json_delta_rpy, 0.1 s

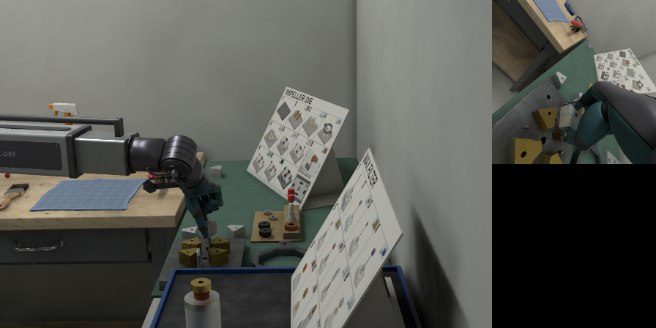R 535 -343 982, 17 -14 -98, 60 80 -1, 13, tips 15 22 122, 15 67 123, 7 32 71, -8 28 65, -17 31 57. Base. Camera -192 -1687 1573, 51 81 -28, 84 -54 -4

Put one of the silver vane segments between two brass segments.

{"arm": {"position": {"x": 0.4, "y": 0.6, "z": -1.0}, "rotation": {"roll": 0.0, "pitch": 0.0, "yaw": -0.3}, "grip": 0.00}}
